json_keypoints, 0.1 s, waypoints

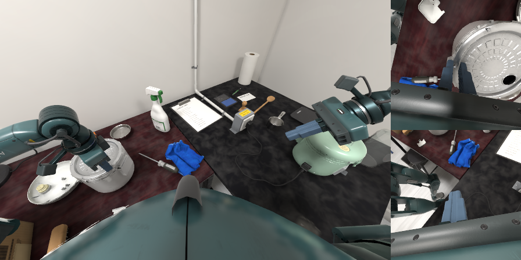R 336 -287 296, 11 70 -71, 99 -17 -1, 0. L 332 290 168, 1 1 -100, 66 75 1, 12. Base. Head -2 47. Camera 109 -3 578, 68 -3 -74, -4 -100 0
{"right": {"points": [322.1, -370.7, 380.6, 325.9, -285.4, 295.6, 345.6, -288.8, 295.5]}, "left": {"points": [330.7, 288.8, 287.8, 342.1, 302.3, 168.1, 321.0, 278.4, 167.6]}, "base": [0.0, 0.0, 0.000], "head": [-0.044, 0.827]}

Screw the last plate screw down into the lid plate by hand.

{"right": {"points": [321.3, -370.1, 381.5, 324.2, -285.4, 295.8, 346.9, -289.4, 295.7]}, "left": {"points": [330.2, 287.4, 287.8, 335.5, 303.8, 168.0, 327.5, 272.9, 167.6]}, "base": [0.0, -0.1, 0.000], "head": [-0.049, 0.826]}
